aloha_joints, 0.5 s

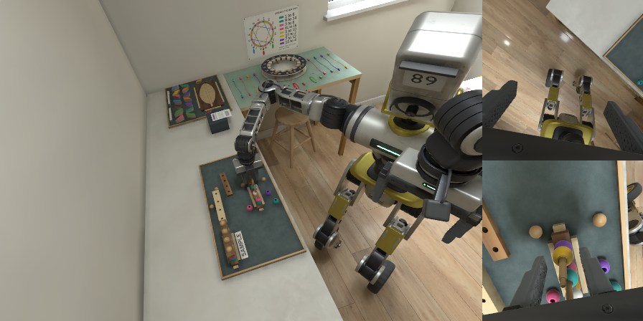R joints 101 89 -111 116 -94 81 -36, 336 -408 78, 0 0 -100, -89 45 0, 42. L joints 157 20 -126 77 -31 103 -137, 382 130 467, 0 0 -100, 0 -100 0, 110. Torso joints 383. Base. Camera 719 132 891, -38 -58 -72, -73 66 -15
[2.744, 0.356, -2.201, 1.349, -0.541, 1.792, -2.396, 1.00, 1.767, 1.558, -1.944, 2.025, -1.646, 1.409, -0.628, 0.38, 0.383, 0.000, 0.000, 0.000]

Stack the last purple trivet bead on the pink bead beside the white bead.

[2.743, 0.355, -2.201, 1.348, -0.541, 1.792, -2.396, 1.00, 1.878, 1.560, -1.757, 2.077, -1.509, 1.674, -0.339, 0.38, 0.383, 0.000, 0.000, 0.000]
